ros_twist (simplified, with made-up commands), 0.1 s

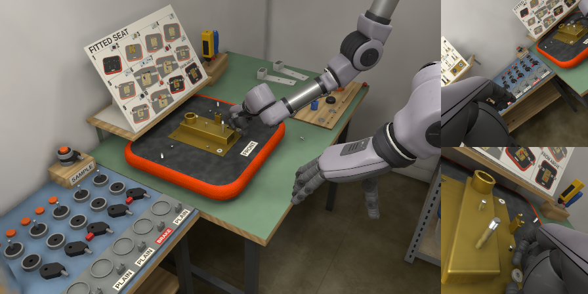R 464 -360 53, 2 -3 -100, 23 -97 3, 13, tips 16 27 108, 23 66 109, 5 44 74, -11 40 66, -27 38 59. L 475 325 399, 6 7 -100, -74 67 0, 96, tips 15 12 123, 26 -105 124, 5 -106 125, -16 -106 122, -40 -102 103. Base. Camera 755 751 893, -16 -77 -62, -97 22 -3

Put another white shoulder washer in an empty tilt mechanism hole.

right_twist: {linear: {x: 0.043, y: -0.024, z: 0.003}, angular: {x: 0.00, y: 0.00, z: 0.00}}
right_gripper: {position: 0.013}
right_thumb: {thumb_x: 0.000, thumb_y: 0.000, thumb_z: 0.000}
right_index: {index_x: 0.000, index_y: 0.000, index_z: 0.000}
right_middle: {middle_x: 0.000, middle_y: 0.000, middle_z: 0.000}
right_ring: {ring_x: 0.000, ring_y: 0.000, ring_z: 0.000}
right_little: {little_x: 0.000, little_y: 0.000, little_z: 0.000}
left_twist: {linear: {x: 0.000, y: 0.000, z: 0.000}, angular: {x: 0.00, y: 0.00, z: 0.00}}
left_gripper: {position: 0.096}
left_thumb: {thumb_x: 0.000, thumb_y: 0.000, thumb_z: 0.000}
left_index: {index_x: 0.000, index_y: 0.000, index_z: 0.000}
left_middle: {middle_x: 0.000, middle_y: 0.000, middle_z: 0.000}
left_ring: {ring_x: 0.000, ring_y: 0.000, ring_z: 0.000}
left_little: {little_x: 0.000, little_y: 0.000, little_z: 0.000}
cmd_vel: {linear: {x: 0.000, y: 0.000}, angular: {z: 0.00}}
